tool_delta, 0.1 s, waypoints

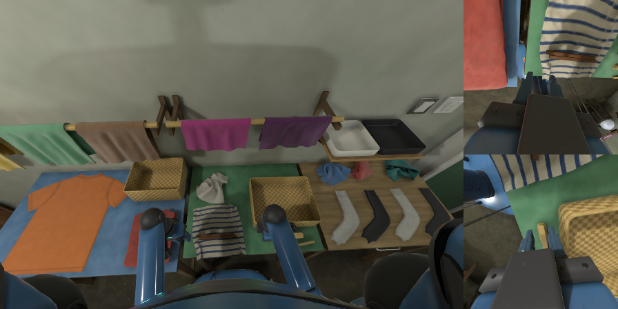R 146 838 213, -1 100 -3, -5 3 100, 30. L -201 803 188, 26 97 -3, 96 -26 6, 33. Base. Head -3 52. Camera 1684, 0 78 62, 100 0 0

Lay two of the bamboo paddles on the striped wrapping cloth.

R481500501496499500497 L499500500501500500500 B500500500
